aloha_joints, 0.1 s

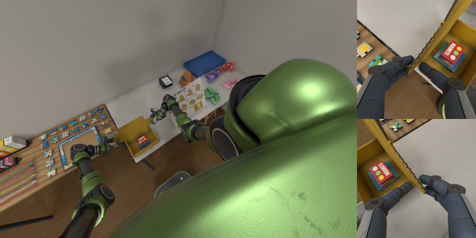R joints 11 22 55 49 -103 7, 611 -156 161, 41 55 -73, 82 -58 3, 15, tips 0 -16 145, 12 13 147, -12 20 147. L joints 10 20 58 50 -102 10, 609 146 161, 42 -53 -73, -80 -60 -3, 12, tips 0 12 145, 12 -12 147, -12 -21 147. Torso joints 807. Base. Camera 89 -40 1017, 40 -30 -86, -59 -80 0
[0.177, 0.358, 1.018, 0.869, -1.779, 0.173, 0.10, 0.000, 0.012, 0.145, 0.012, -0.012, 0.147, -0.012, -0.021, 0.147, 0.196, 0.391, 0.964, 0.854, -1.801, 0.128, 0.12, 0.000, -0.016, 0.145, 0.012, 0.013, 0.147, -0.012, 0.020, 0.147, 0.807, 0.000, 0.000, 0.000]

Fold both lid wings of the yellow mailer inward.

[0.175, 0.314, 1.079, 0.887, -1.763, 0.202, 0.04, 0.000, 0.007, 0.146, 0.012, -0.007, 0.147, -0.012, -0.021, 0.147, 0.193, 0.342, 1.034, 0.871, -1.784, 0.158, 0.07, 0.000, -0.012, 0.145, 0.012, 0.008, 0.147, -0.012, 0.020, 0.147, 0.807, 0.000, 0.000, 0.000]
